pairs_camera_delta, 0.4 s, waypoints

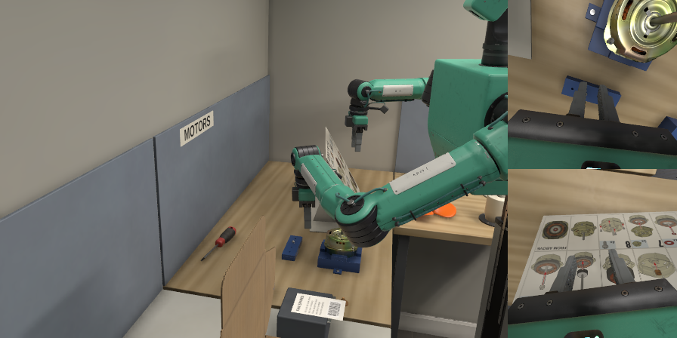R 378 -84 1769, -1 95 32, 1 32 -95, 50. L 165 165 1463, 6 95 30, -11 31 -95, 18. Base. Camera 1563, 0 -95 -32

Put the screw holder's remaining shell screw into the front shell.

R: position x=+1 y=+0 z=+0 | L: position x=-44 y=+27 z=+19 rotation rx=-0.4 ry=-34.0 rz=-10.0 | base forward=+0 left=+0 turn_left=+0.0
